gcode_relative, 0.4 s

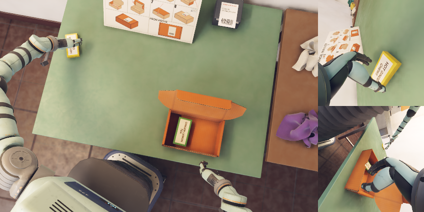R 347 -288 922, 45 -1 -89, 1 100 0, 34, tips 13 16 104, 18 62 106, 4 63 105. L 518 512 821, 34 27 -90, -63 78 0, 74, tips 13 4 105, 18 -83 105, 3 -82 106. Base. Camera 265 -107 2160, 15 9 -98, 51 -86 0

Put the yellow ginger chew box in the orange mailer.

T1 G91 G1 X0.2 Y0.3 Z0.0 A0.0 B0.0 C0.0 S33.6
T2 G91 G1 X-0.1 Y0.0 Z-22.7 A0.0 B0.0 C0.0 S74.0
